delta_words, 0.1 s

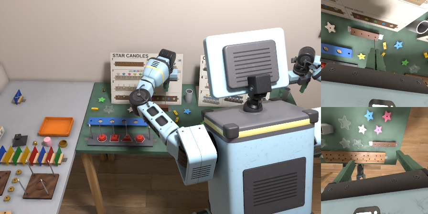R 668 911 1090, 0 100 -1, 97 0 24, 110. L 44 1000 1212, 0 100 0, 100 0 -1, 1. Base. Camera 1164, 1 68 73, 100 -1 0

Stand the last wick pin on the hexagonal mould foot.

R right 0 L left 20 up 4 near 32 tipaway 0 close 1 B500500500
